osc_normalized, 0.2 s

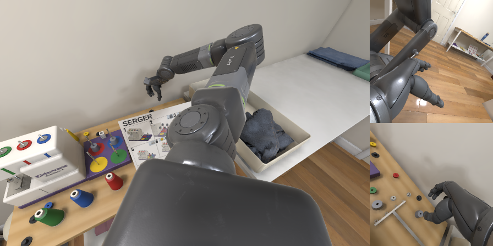R 299 -654 932, 1 1 -100, 87 -49 0, 44, tips 15 17 124, 24 76 125, 7 76 125, -10 41 66, -21 39 60. L -83 334 553, -77 44 -47, 51 86 -3, 96, tips 15 12 123, 21 -106 124, 4 -106 125, -13 -107 122, -28 -104 102. Base. Head -77 49. Camera 10 -78 1432, 14 -64 -75, -98 -22 1

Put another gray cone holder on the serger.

[-0.063, -0.095, -0.145, 0.001, 0.010, -0.230, 0.08, 0.000, 0.000, 0.000, 0.000, 0.000, 0.000, 0.000, 0.000, 0.000, 0.000, 0.000, 0.000, 0.000, 0.000, 0.000, 0.000, 0.000, 0.000, 0.000, 0.000, 0.000, -1.00, 0.000, 0.000, 0.000, 0.000, 0.000, 0.000, 0.000, 0.000, 0.000, 0.000, 0.000, 0.000, 0.000, 0.000, 0.000, 0.000, 0.000, 0.000, 0.000, 0.000]
